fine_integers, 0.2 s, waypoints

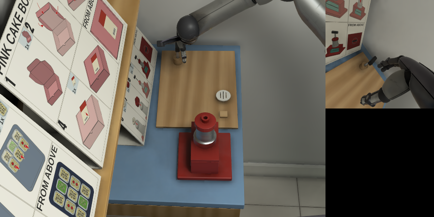R 521 -397 161, -1 0 -100, 0 -100 0, 70, tips 12 -2 105, 20 80 105, 5 81 105, -9 34 55. Base. Camera 615 860 1352, -1 -65 -76, -100 7 -4
52105,-39731,16115,-31402,9,97,7001,1222,-206,10454,2018,8043,10544,504,8068,10522,-858,3365,5528,0,0,0

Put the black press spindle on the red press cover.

53109,-49173,11942,-31402,1821,13,7098,1240,-206,10453,2009,8018,10546,499,8050,10522,-861,3364,5459,30,55,1
